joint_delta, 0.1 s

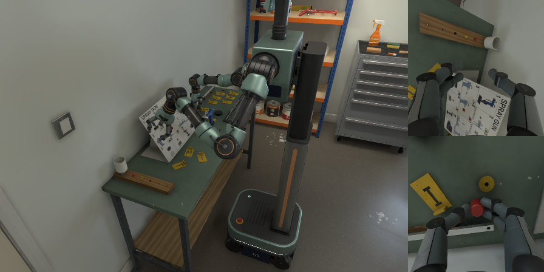R joints 39 2 44 2 -83 -84, 605 -257 27, 0 0 -100, 13 99 0, 17, tips 0 -18 145, 12 16 147, -12 18 147. L joints 7 40 123 27 -97 -152, 511 391 263, 48 17 -86, 85 15 50, 45, tips 0 32 145, 12 -31 146, -12 -31 146. Torso joints 792. Base. Camera -146 1271 979, 34 -75 -57, -92 -40 -3

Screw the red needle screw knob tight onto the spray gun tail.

R500500500500500500484t500511496i500492497m500491497 L500499500500499500501t500500500i500500500m500500500
